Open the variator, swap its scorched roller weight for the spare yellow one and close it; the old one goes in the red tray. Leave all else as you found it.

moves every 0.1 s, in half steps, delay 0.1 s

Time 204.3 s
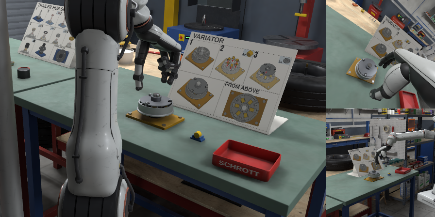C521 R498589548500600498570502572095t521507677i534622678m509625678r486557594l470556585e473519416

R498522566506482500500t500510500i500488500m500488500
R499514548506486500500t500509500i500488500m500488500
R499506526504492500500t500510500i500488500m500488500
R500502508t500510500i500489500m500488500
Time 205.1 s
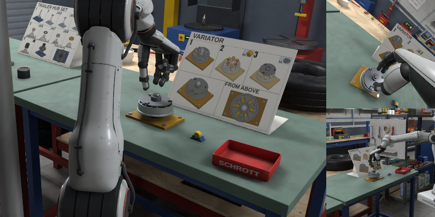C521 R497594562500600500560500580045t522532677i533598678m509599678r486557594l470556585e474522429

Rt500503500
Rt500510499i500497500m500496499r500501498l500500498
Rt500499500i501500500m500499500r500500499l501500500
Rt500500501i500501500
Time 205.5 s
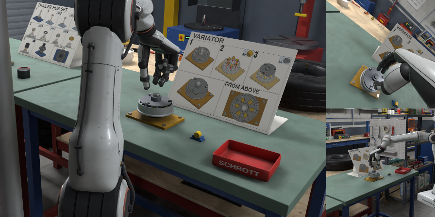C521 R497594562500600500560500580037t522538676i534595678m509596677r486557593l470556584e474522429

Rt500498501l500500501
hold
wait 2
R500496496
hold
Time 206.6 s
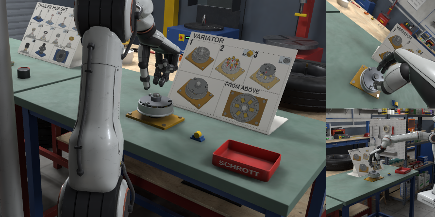C521 R498595562500600500560500580040t522535677i534597678m509597678r486557593l470556584e474522429

R512532504
R508526502
R504520500
R502516498
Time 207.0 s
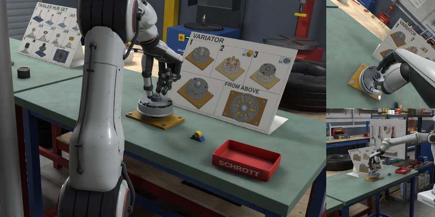C521 R500602563500600500560500580040t522535677i534597678m509597678r486557593l470556584e475523431

R500514498
R500508498
hold
hold
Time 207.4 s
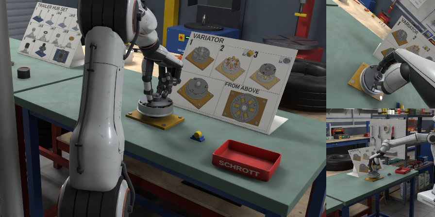C521 R500606564500600500560500580040t522535677i534597678m509597678r486557593l470556584e475523432

Rt500504500i500497500m500497500
Rt500506500i500495500m500495500
Ri500495500
Rt500506500i500495500m500495500
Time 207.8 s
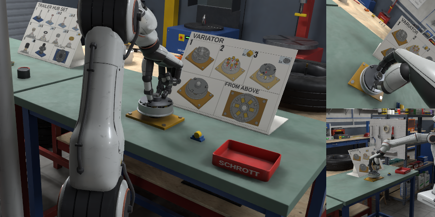C521 R500606563500600500560500580035t522538677i534595678m509594678r486557593l470556584e475523432

Rt500505500i500499500m501500500
Rt500506498i500497499m500497499
Rt501518494i499491497m500492496r499501497l501500497
Rt502528490i498485495m499486494r500500496l501501496
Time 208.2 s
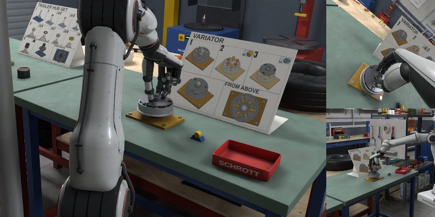C521 R500606563500600500560500580030t522541677i534593678m509593678r486557593l470556584e475523432

R500498498t503531489i498484495m499485494r500500496
R500490498t503530490r500500496l501501496
R500480498r500500496
R500464498r500501496l501501497
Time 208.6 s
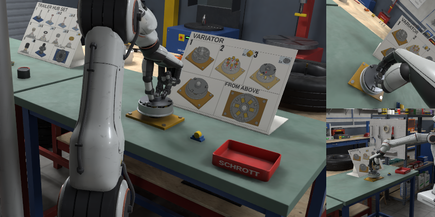C521 R500606563500600500560500580026t522543676i535592678m508590677r486557589l470557580e475523432

R500456498r500501496l500501497
R500454498
R500460498i497484495m500488495r499501496l500501497
R500474498
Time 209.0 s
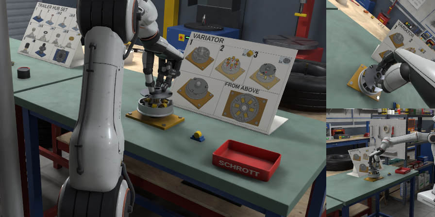C521 R500599563500600500560500580026t522543676i535592678m508590677r486558584l470558576e475522431

Rr499501497l500501497
hold
Rr500502499
R496496500
R484498510
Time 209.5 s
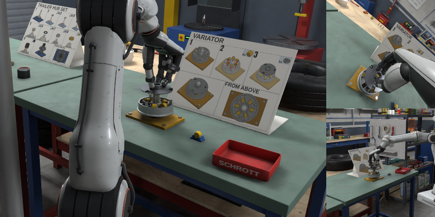C521 R500596563500600500560500580026t522543676i535591678m508590677r486559580l469559573e475522430

R467498523r499502499
R447498537
R433500546
R424500554
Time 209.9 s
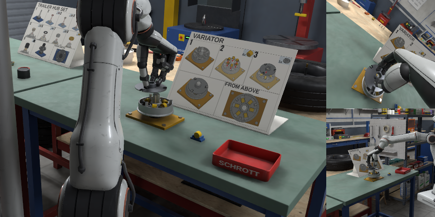C521 R494596568500600500560500580026t522543676i535591678m508590677r485561580l469559572e474524435

R424506554
R428520552
R435540546
R451562535
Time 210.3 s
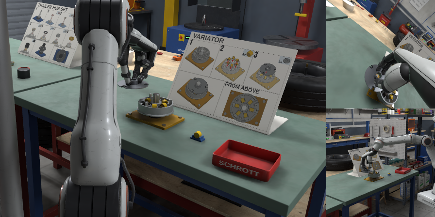C521 R477598580500600500560500580026t522544676i535591678m508590677r485561579l469559572e469529447

R465576523
R478572515
R486558510
R492542504
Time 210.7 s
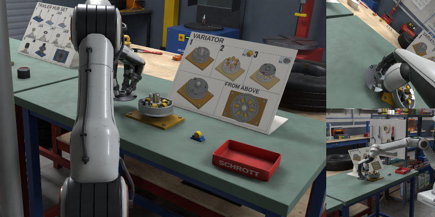C521 R469613587500600500560500580026t522544676i535591678m508590677r485561579l469559572e466534455

R496524500
R498518498
R500514498
R502506498
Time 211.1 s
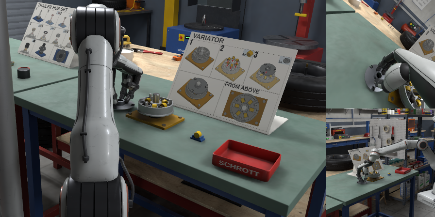C521 R467621588500600500560500580026t522544676i535591678m508590677r485561579l469559572e465536457

hold
R500496496
hold
R500498498t503521494i497488497m500492497
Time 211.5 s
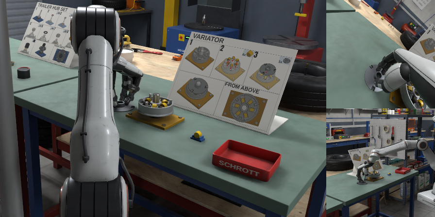C521 R468622588500600500560500580026t522544676i535591678m508590677r485561579l469559572e465536457

Rt501506498i499497499m500497499
R500496498t500499500i500501500m500501500
R500494498t500499500m500501500
Rt500499500i500502500m500502500
R500494498t500498500i500502500m500502500
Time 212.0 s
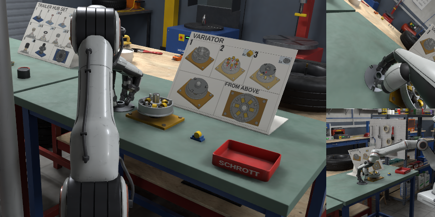C521 R468622588500600500560500580030t522541676i535593678m508591677r485561579l469559572e465536457

R500490498t500497500i500504500m500504500
R500472496t500497500i500502500
R496452490t500497500r500497504l501498504
R483432475m500502500r501496505l500498504
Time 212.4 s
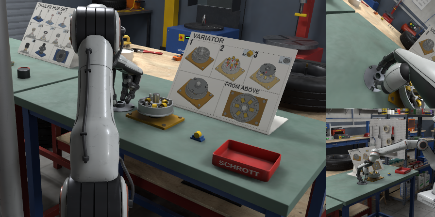C521 R468620588500600500560500580036t521538676i535597678m508595677r485561579l469559572e465535456

R469420459t500498500i499500500r501498509l500497508
R463418449m501501500r501499505l500499505
R467424451r500500504l501500504
R473442461r499500503l501500502
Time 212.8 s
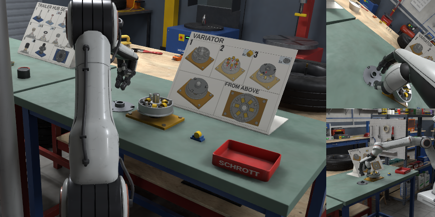C521 R463606582500600501560499580039t521536676i534597678m508597677r486558587l469556579e465530448

R483462474r499500503l501500502
R492484486r500500503l500500502
R498494494r500500503l500500502
hold
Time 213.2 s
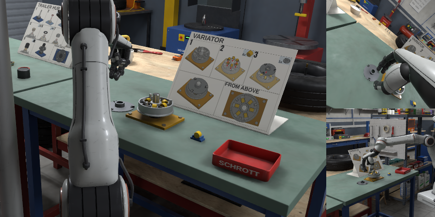C521 R458595575500600501560499580040t521536676i534597678m509597677r486557591l469556582e464527443

Rl501499501
Rt509510501i497494501m497493502l501499501
Rm497487495
Ri497494500m498487495
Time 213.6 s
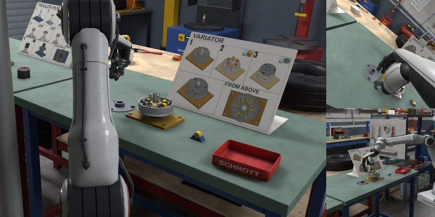C521 R458595575500600500560500580037t523537677i533596678m508596678r486557593l470556584e464528443

Ri499492500m500487495
Ri499493500m501488494
Rm500488494
Ri500498499m500489493
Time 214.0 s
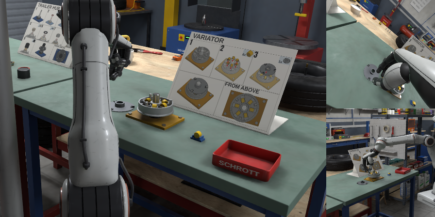C521 R458595575500600500560500580015t530545677i530586679m507577672r486557593l470555585e464528443

Rm500489493
Rm501489492
Rm500490492
Rm501490491
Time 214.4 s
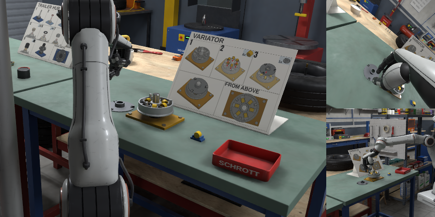C521 R458595575500600500560500580006t530546677i530584678m507563662r486557593l470555585e464528443

Rm502491491
Rm500491491
Rm500492491 B500501500
Rm499492490 B499507500
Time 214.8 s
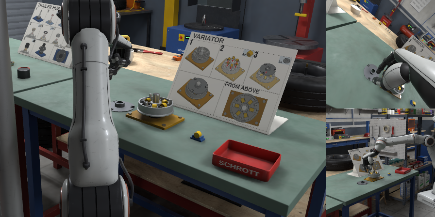C521 R458595575500600500560500580000t530546677i530584678m508550650r486557593l470555585e464528443

Rm500493490 B498517500
Rm500493490 B497529500
Rm500494490 B497540500
Rm500496492 B496550500
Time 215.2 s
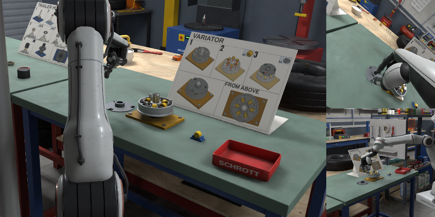C521 R454595580500600501560500580000t530546677i530584678m508541637r486557593l470555585e460528448

Rm500498494 B495556500
Rm500500495 B494561500
Rm500500495 B494564501
Rm500500496 B494565501
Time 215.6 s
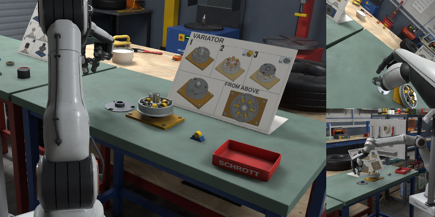C521 R439595599500600500560500580000t530546677i530584678m508537628r486557593l470555585e445528467

Rm500500496 B494563500
Rm500501496 B495560500
Rm500501496 B495555500
Rm500501496 B496547500
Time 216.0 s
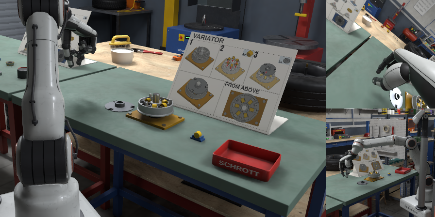C521 R421595621500600500560500580000t530546677i530584678m508538623r486557593l470555585e427528489

Rm500501496 B497538500
Rm500501496 B498527500
Rm500501496 B498516500
Rm500501496
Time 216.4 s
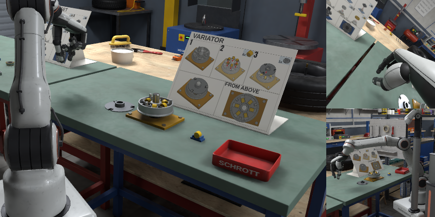C521 R410595634500600500560500580000t530546677i530584678m508539617r486557593l470555585e417528502

Rm500501496
Rm500502496
Rm500502496
Rm500502497
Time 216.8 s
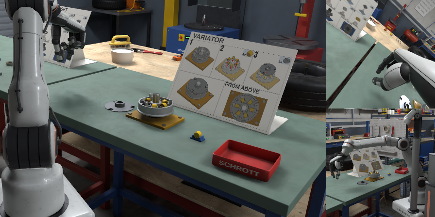C521 R410595635500600500560500580000t530546677i530584678m508541612r486557593l470555585e416528503

Rm500502496
Rm500502496
Rm500502496
Rm500502497
